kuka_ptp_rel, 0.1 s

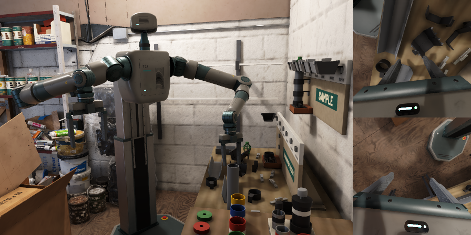R joints -30 73 36 132 82 -104 32, 339 -511 342, 0 0 -100, 0 100 0, 128. L joints 68 46 -108 110 -124 62 -128, 502 238 90, 9 -4 -100, 40 92 0, 78. Torso joints 858. Base. Camera 1427 -992 640, -73 65 -18, 67 74 -3

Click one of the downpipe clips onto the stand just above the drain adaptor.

L: PTP_REL {A1 0.01, A2 -2.61, A3 -0.35, A4 0.32, A5 -0.43, A6 0.68, A7 -1.41}
